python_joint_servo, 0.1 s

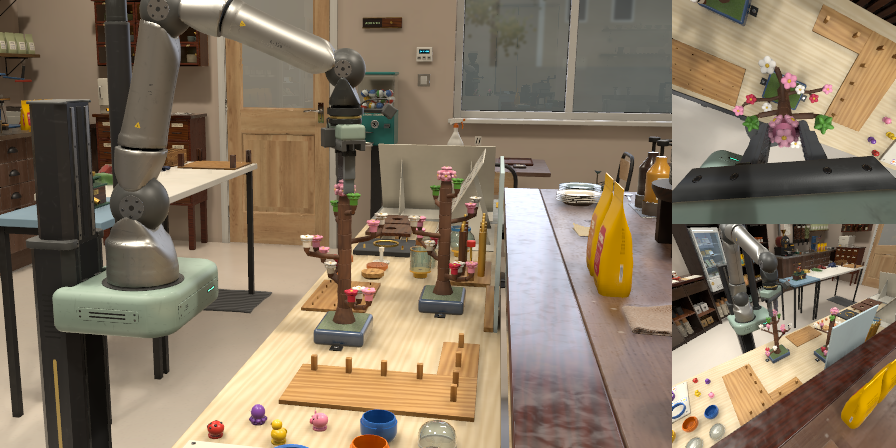R joints -8 5 -4 108 0 66 157, 455 34 306, 1 0 -100, 46 -89 0, 38. Torso joints 491. Camera 740 -1422 526, -20 96 -19, 98 20 0
arm.servo_j([-0.144, 0.086, -0.067, 1.892, 0.007, 1.158, 2.738])
arm.gripper.move(0.038)
torso.move(0.491)

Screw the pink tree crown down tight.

arm.servo_j([-0.148, 0.085, -0.071, 1.892, 0.007, 1.158, 2.826])
arm.gripper.move(0.033)
